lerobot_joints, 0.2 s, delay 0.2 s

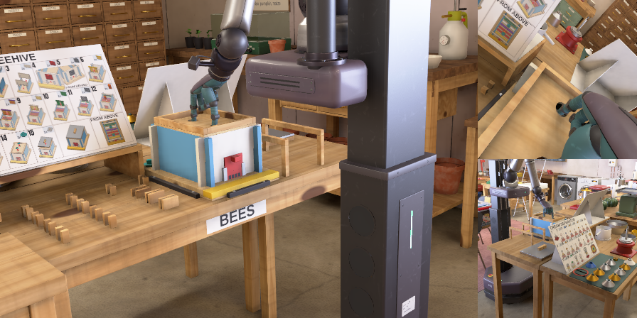R joints 13 47 19 128 20 -33 -26, 464 35 161, 0 -1 -100, 100 0 0, 50, tips 16 6 125, 15 98 126, 6 45 63, -10 43 56, -22 42 51. Torso joints 812. Base. Camera -789 969 501, 74 -62 -28, -65 -76 -5
{"j1.pos": 13.4, "j2.pos": 46.7, "j3.pos": 18.6, "j4.pos": 128.2, "j5.pos": 20.3, "j6.pos": -32.8, "j7.pos": -26.1, "grip.pos": 52, "thumb_x.pos": 15.6, "thumb_y.pos": 6.2, "thumb_z.pos": 124.5, "index_x.pos": 15.2, "index_y.pos": 97.6, "index_z.pos": 126.2, "middle_x.pos": 6.4, "middle_y.pos": 45.0, "middle_z.pos": 63.3, "ring_x.pos": -10.1, "ring_y.pos": 43.0, "ring_z.pos": 56.1, "little_x.pos": -22.1, "little_y.pos": 41.8, "little_z.pos": 50.8, "t1.pos": 811.9, "forward.pos": 0.0, "left.pos": 0.0, "turn_left.pos": 0.0}

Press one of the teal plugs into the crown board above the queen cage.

{"j1.pos": 13.7, "j2.pos": 43.5, "j3.pos": 19.2, "j4.pos": 129.1, "j5.pos": 22.1, "j6.pos": -30.6, "j7.pos": -27.2, "grip.pos": 58, "thumb_x.pos": 15.6, "thumb_y.pos": -1.6, "thumb_z.pos": 124.4, "index_x.pos": 15.3, "index_y.pos": 94.5, "index_z.pos": 125.4, "middle_x.pos": 6.4, "middle_y.pos": 44.3, "middle_z.pos": 72.8, "ring_x.pos": -10.0, "ring_y.pos": 41.6, "ring_z.pos": 63.4, "little_x.pos": -20.8, "little_y.pos": 38.8, "little_z.pos": 58.5, "t1.pos": 812.3, "forward.pos": 0.0, "left.pos": 0.1, "turn_left.pos": 0.0}
